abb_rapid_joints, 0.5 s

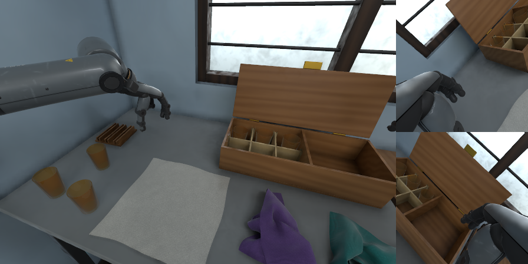R joints 74 103 -51 99 -75 72 -171, 529 -320 227, -1 0 -100, 99 17 -1, 96, tips 17 -13 122, 29 106 123, 6 107 125, -18 107 121. L joints 94 105 -79 125 97 -57 26, 541 294 164, 0 0 -100, -95 30 0, 74, tips 17 -2 123, 28 -92 125, 6 -92 124, -13 -40 66. Torso joints 446. Base. Head 17 34. Camera 134 26 439, 79 24 -56, 30 -96 0
T_ROB_R: MoveAbsJ [73.6,103.4,-50.9,98.8,-75.3,71.7,-170.8], vmax, fine, tool0;
T_ROB_R: g_MoveTo 96.0;
T_ROB_R: Set_thumb [16.8,-12.7,121.9];
T_ROB_R: Set_index [29.1,106.0,123.5];
T_ROB_R: Set_middle [5.6,107.0,124.6];
T_ROB_R: Set_ring [-18.0,106.8,121.1];
T_ROB_L: MoveAbsJ [93.8,105.4,-78.9,124.9,97.2,-57.3,25.9], vmax, fine, tool0;
T_ROB_L: g_MoveTo 74.2;
T_ROB_L: Set_thumb [16.6,-1.5,123.4];
T_ROB_L: Set_index [27.7,-92.2,124.8];
T_ROB_L: Set_middle [5.6,-92.2,124.3];
T_ROB_L: Set_ring [-13.1,-40.5,66.2];
Set_torso [445.9];
Set_base [0.0,0.0,0.0];
Set_head [17.2,34.4];

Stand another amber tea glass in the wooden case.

T_ROB_R: MoveAbsJ [73.6,103.3,-50.9,98.8,-75.4,71.7,-170.8], vmax, fine, tool0;
T_ROB_L: MoveAbsJ [91.2,119.6,-79.7,122.0,114.3,-57.1,-3.4], vmax, fine, tool0;
T_ROB_L: g_MoveTo 77.8;
T_ROB_L: Set_thumb [16.7,0.1,123.4];
T_ROB_L: Set_index [27.6,-94.3,124.8];
T_ROB_L: Set_middle [5.6,-93.8,124.3];
T_ROB_L: Set_ring [-13.4,-40.8,66.0];
